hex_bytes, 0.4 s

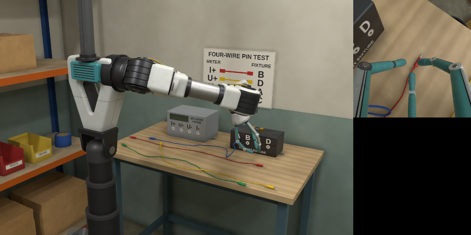R 371 639 1627, 45 89 -13, -45 10 -89, 28, tips 0 -21 199, 17 10 199, -17 10 200. Base. Camera 716, 0 28 96, 100 0 0

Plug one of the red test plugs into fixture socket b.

81385F8DC6D683FA21D68800800800800800800800800800800800800
